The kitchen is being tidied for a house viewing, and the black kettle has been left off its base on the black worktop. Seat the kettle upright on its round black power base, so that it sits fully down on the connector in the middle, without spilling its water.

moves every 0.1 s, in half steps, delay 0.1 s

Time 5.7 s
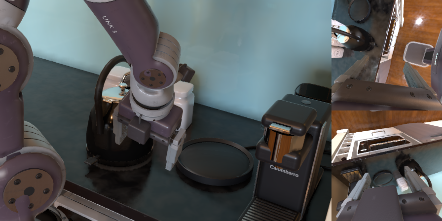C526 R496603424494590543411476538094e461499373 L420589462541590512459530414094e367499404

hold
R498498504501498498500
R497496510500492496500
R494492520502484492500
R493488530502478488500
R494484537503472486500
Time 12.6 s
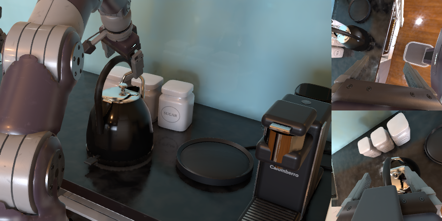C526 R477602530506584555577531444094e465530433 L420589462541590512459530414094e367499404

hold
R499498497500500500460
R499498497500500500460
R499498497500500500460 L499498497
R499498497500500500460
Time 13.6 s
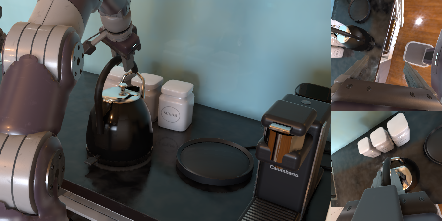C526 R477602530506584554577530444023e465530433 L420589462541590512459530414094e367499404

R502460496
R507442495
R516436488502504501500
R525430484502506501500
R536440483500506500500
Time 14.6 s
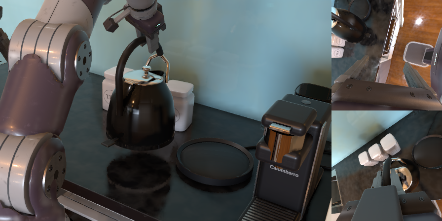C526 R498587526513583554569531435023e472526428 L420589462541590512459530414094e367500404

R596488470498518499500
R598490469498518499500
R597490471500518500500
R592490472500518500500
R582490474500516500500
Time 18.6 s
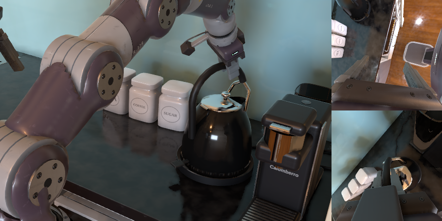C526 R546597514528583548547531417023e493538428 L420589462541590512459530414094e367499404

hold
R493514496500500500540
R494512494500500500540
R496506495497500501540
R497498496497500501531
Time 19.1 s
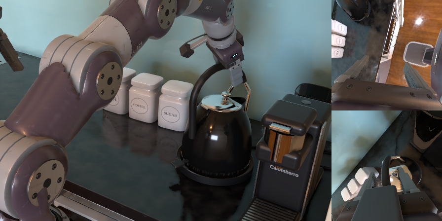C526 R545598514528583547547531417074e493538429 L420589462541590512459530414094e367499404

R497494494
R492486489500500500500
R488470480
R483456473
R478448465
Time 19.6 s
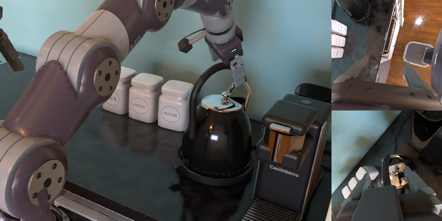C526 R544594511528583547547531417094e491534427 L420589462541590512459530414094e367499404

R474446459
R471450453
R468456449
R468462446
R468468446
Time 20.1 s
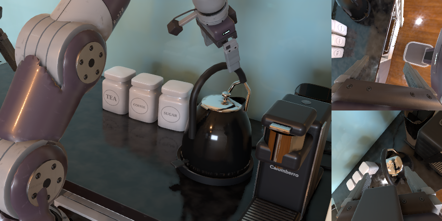C526 R536580498529583548547531417094e483517413 L420589462541590512459530414094e367499404

R474478459
R485486474
R491494486
hold
hold
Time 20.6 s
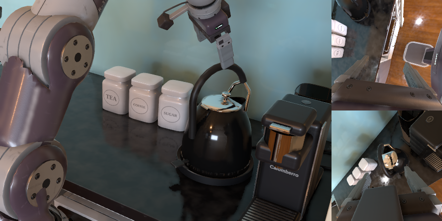C526 R532576492528583547547531417094e480512407 L420589462541590512459530414094e367499404

hold
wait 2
R501498498
R502500501
hold
hold
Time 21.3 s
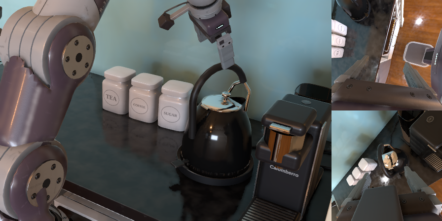C526 R532577492528584547547531417094e480512408 L420589462541590512459530414094e367499404

hold
hold
hold
hold
hold
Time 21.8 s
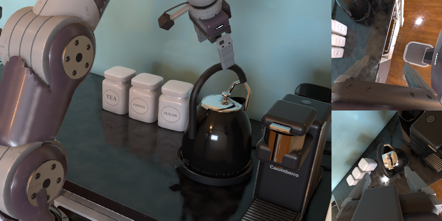C526 R532577492528584547547531417094e480512408 L420589462541590512459530414094e367499404

hold
hold
hold
hold
hold
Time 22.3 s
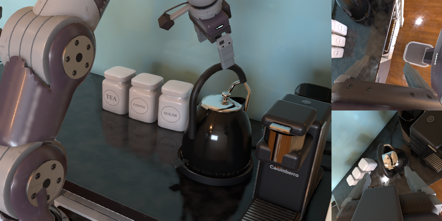C526 R532577492528584547547531417094e480512408 L420589462541590512459530414094e367499404

done
